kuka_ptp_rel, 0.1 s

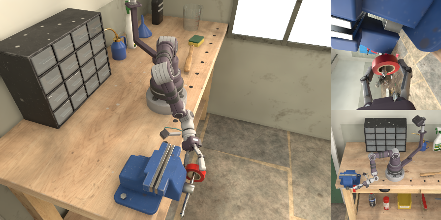R joints -58 81 21 108 -15 -82 -156, 90 371 42, 35 90 -25, 37 -37 -85, 61. Camera 342 690 628, -33 -68 -66, -90 43 1

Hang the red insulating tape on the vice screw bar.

PTP_REL {A1 -0.26, A2 -0.02, A3 0.04, A4 -0.47, A5 1.86, A6 0.33, A7 1.88}
GRIP(53.0)
